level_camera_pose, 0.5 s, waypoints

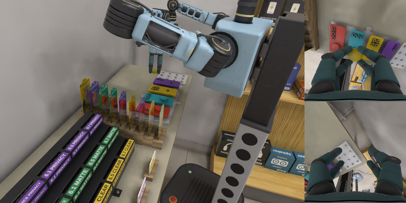R 130 382 1317, 0 100 0, 75 0 66, 59, tips 18 -38 131, 19 38 131, -19 38 131, -19 -37 131. L 37 381 881, -1 100 -1, 3 1 100, 10, tips 19 13 131, 19 -14 131, -19 -14 131, -19 13 131. Base. Camera 568, 4 53 85, 100 -7 0
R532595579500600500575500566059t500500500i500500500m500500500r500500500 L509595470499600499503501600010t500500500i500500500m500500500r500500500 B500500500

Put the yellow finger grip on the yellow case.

R532595579500600500575500566060 L528617490500600500525500597000t500495498i500509497m500508497r500493497
